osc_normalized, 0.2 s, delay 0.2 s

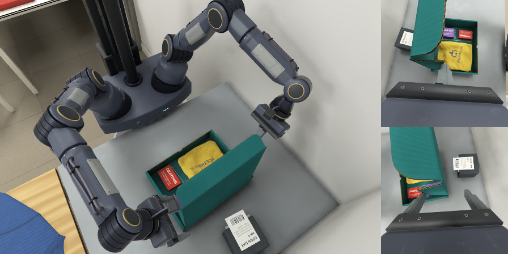R 650 -143 264, 3 54 -84, 100 -5 0, 100. L 574 194 266, 4 -54 -84, -100 -7 -1, 0. Base. Camera 781 -181 985, -43 27 -86, 52 85 0

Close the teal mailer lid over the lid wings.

[-0.082, 0.003, -0.039, 0.000, 0.001, 0.027, -0.81, -0.079, -0.005, -0.043, 0.000, 0.000, 0.000, 0.99, 0.000, 0.000, 0.000]
